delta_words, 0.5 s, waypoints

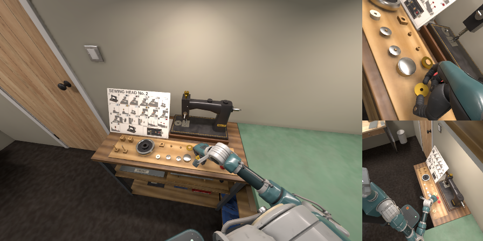R 98 639 352, 0 100 0, -44 0 90, 15, tips 18 26 107, 18 66 108, 7 45 65, -10 42 58, -22 41 53. Base. Head -21 44. Camera 654, 0 69 72, 100 0 0

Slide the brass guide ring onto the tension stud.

R right 2 down 6 away 1 close 15t500503498i501494498m500500500r500500500l501500501 B500500500
